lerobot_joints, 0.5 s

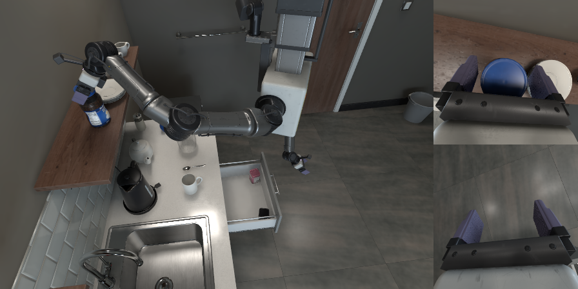R joints -12 17 -91 51 43 -56 -135, -225 -193 652, -72 -19 -67, -26 97 0, 89. L joints 120 46 -85 60 69 -90 34, 656 482 1608, 61 29 -74, 42 -91 0, 89. Torso joints 550. Base. Camera -52 1012 2120, 25 -62 -74, -94 -33 -5
{"right_j1.pos": -12.2, "right_j2.pos": 17.0, "right_j3.pos": -90.5, "right_j4.pos": 50.8, "right_j5.pos": 42.9, "right_j6.pos": -55.7, "right_j7.pos": -134.8, "right_grip.pos": 95, "left_j1.pos": 120.4, "left_j2.pos": 45.7, "left_j3.pos": -85.2, "left_j4.pos": 59.8, "left_j5.pos": 69.3, "left_j6.pos": -89.6, "left_j7.pos": 33.6, "left_grip.pos": 95, "t1.pos": 549.6, "forward.pos": 0.0, "left.pos": 0.0, "turn_left.pos": 0.0}

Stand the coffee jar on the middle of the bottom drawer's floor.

{"right_j1.pos": -12.2, "right_j2.pos": 17.0, "right_j3.pos": -90.5, "right_j4.pos": 50.8, "right_j5.pos": 42.9, "right_j6.pos": -55.7, "right_j7.pos": -134.8, "right_grip.pos": 95, "left_j1.pos": 120.4, "left_j2.pos": 45.6, "left_j3.pos": -85.1, "left_j4.pos": 59.5, "left_j5.pos": 69.4, "left_j6.pos": -89.7, "left_j7.pos": 33.4, "left_grip.pos": 60, "t1.pos": 549.6, "forward.pos": 0.1, "left.pos": -0.3, "turn_left.pos": 0.0}
